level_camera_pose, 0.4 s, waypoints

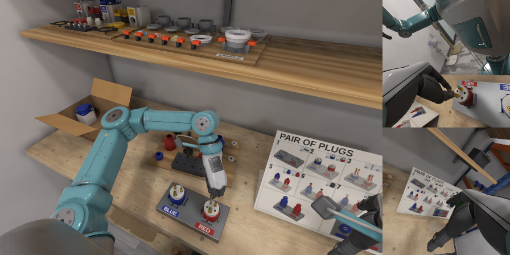R 266 326 121, 1 99 14, 80 -10 60, 96, tips 15 -12 123, 21 106 124, 4 106 125. L 64 519 301, 1 100 0, -35 1 94, 0, tips 15 -37 124, 16 -55 126, 7 -45 64. Base. Camera 668, 0 65 76, 100 0 0
R567582280501599514580490560096t500500500i500500500m500500500 L516630325501600500465501594000t500500500i500500500m500500500 B500500500

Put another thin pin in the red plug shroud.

R567582280502599515580490559096 L516633326502600497465503594000t501490497i502511496
